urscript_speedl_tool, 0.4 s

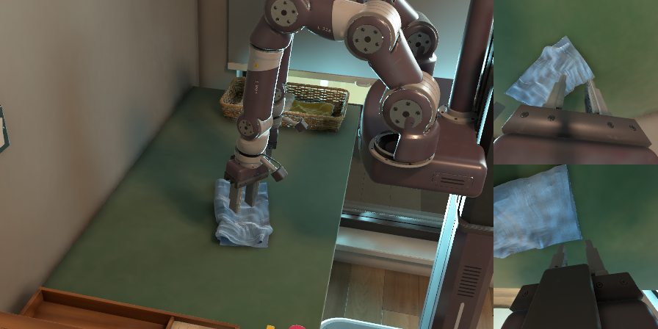R 67 886 1435, -5 100 0, 3 0 100, 37. L 7 850 1192, -10 99 3, -76 -6 -64, 37. Base. Camera 1744, 1 53 85, 100 -2 0

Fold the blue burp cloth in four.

speedl(in_tool([0.003, 0.000, 0.009, 0.01, -0.03, -0.02]), a=5) # right
rq_move(155) # right
speedl(in_tool([-0.033, 0.005, 0.001, 0.03, 0.05, 0.69]), a=5) # left
rq_move(156) # left
set_base([0.000, 0.000, 0.000])
